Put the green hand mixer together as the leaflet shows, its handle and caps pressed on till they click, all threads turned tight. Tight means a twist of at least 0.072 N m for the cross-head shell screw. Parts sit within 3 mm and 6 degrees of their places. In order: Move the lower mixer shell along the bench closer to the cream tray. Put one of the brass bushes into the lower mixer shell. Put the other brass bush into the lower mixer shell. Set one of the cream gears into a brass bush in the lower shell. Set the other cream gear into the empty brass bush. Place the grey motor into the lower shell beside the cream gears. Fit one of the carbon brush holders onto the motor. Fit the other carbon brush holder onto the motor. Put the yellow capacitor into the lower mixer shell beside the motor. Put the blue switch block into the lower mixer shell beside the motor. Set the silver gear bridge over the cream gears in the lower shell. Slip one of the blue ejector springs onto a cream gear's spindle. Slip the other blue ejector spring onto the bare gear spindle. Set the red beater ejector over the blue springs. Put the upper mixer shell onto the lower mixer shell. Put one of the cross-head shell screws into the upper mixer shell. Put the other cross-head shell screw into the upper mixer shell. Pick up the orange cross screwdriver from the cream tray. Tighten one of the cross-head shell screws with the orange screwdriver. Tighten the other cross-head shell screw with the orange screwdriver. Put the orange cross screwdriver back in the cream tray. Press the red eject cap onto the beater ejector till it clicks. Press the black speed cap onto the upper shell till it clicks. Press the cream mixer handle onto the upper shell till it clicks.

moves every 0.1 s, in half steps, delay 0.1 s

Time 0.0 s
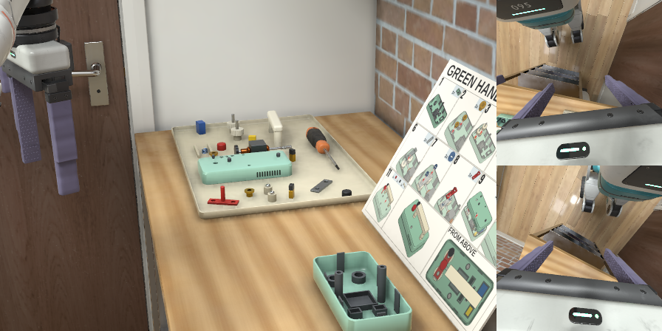C521 R430589481500600500445500583128e430542409 L394575550500600500445500584128e325530570

hold
R500496500 L500496500
R500488500e500488500 L500488500e500488500
R500476500e500474500 L500476500e500474500
R500464500e500464500 L500464500e500462500
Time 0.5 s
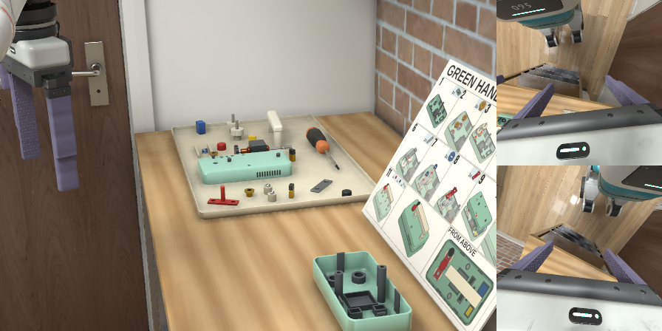C521 R430587481500600500445500583128e430541409 L394573550500600500445500583128e326529570

R500456500e500458500 L500456500e502458499
R500448500e499456503 L500448500e503456496
R500452500e499458503 L500452500e502458499
R500458500e500458500 L499458498e500460500
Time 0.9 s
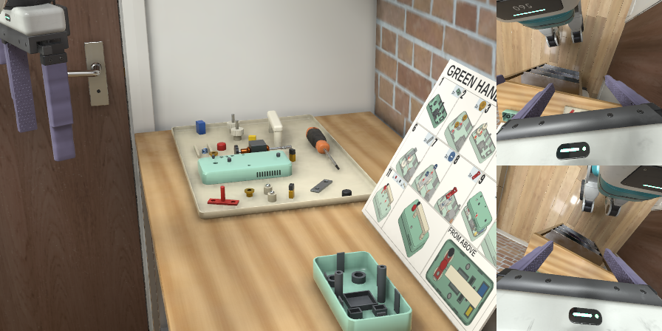C521 R430576481500600500445500583128e430532410 L394562550500600500445500583128e326520570

R500460500e500460500 L500460500e500460500
R500460500e500460500 L500460500e500460500
R500460500e500460500 L500460500e500460500
R500462500e500460500 L500462500e500460500
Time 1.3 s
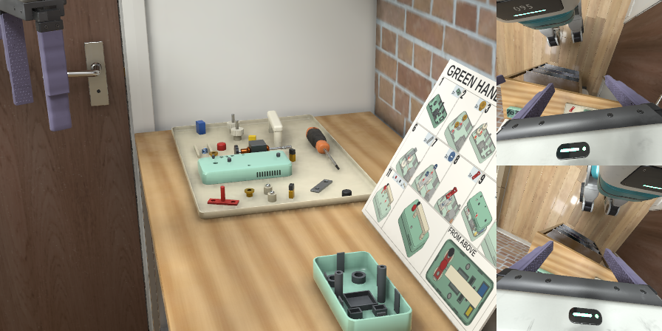C521 R430567481500600500445500583128e430523410 L394553550500600500445500584128e326511570

R500462500e500460500 L500462500e500460500
R500462500e500460500 L500462500e500460500
R500462500e500460500 L500462500e498460501
R500462500e500460500 L500460500e500460500
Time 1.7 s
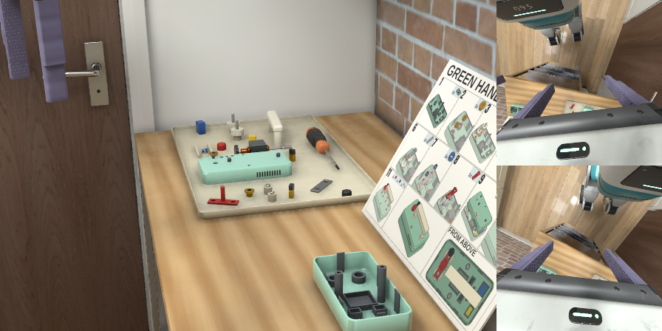C521 R430559481500600500445500583128e430514410 L394545550500600500445500584128e326502570

R500460500e500460500 L500458500e500460500
R500458500e500460500 L500460500e500460500
R500460500e502460499 L500462500e501460502
R500470500e503462496 L500470500e497460504
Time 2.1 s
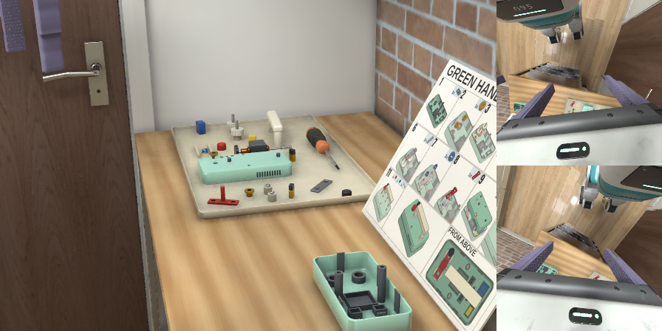C521 R430549481500600500445500583128e430506410 L394536550500600500445500584128e326493570

R500482500e503472496 L500482500e497470504
L500492500
hold
hold
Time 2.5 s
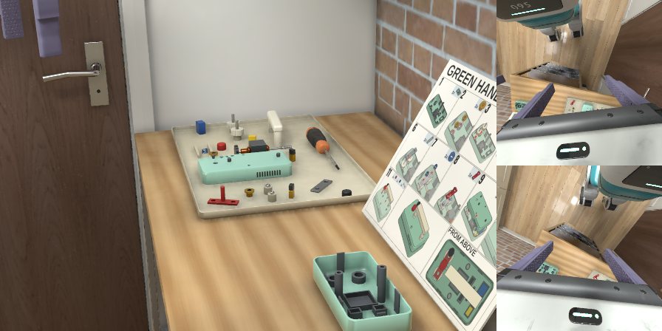C521 R430546481500600500445500583128e430500409 L394532550500600500445500583128e325487570

hold
R501500497500500500492 L500502500500496500478
R508514489500506500500 L508514503500476500500e507506510
R515530480500512500480 L514528506500454500460e515514522
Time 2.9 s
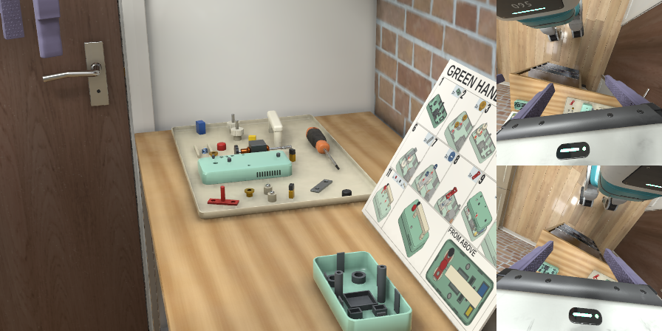C521 R430547481500600500445500584128e430500409 L394533550500600500442500581128e326487570

R523542469500516500500 L520538508500438500460e522524532
R527550460500520500466 L521544507500428500460e523524529
R529556455500524500500 L524546508500424500460e520520524
R531560454500526500486 L524546508500422500460e515512513
